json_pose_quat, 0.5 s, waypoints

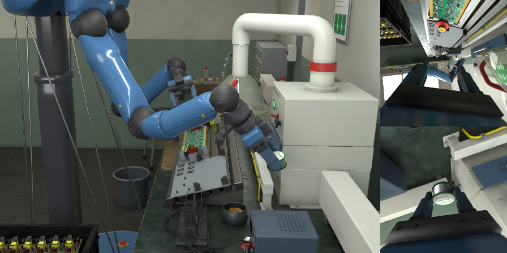R 639 -513 187, 63 14 -77, 1 98 19, 53. L 379 -74 233, 20 -85 -48, 96 6 28, 68. Base. Camera 452 -1659 608, -3 96 -28, 100 4 0
{"right": {"position": [0.639, -0.513, 0.187], "rotation": [0.331, 0.034, 0.939, 0.087], "gripper": 0.053}, "left": {"position": [0.379, -0.074, 0.233], "rotation": [0.445, 0.637, 0.578, -0.248], "gripper": 0.068}, "base": [0.000, 0.000, 0.000]}

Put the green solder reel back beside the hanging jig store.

{"right": {"position": [0.672, -0.538, 0.075], "rotation": [0.216, -0.024, 0.976, 0.003], "gripper": 0.030}}
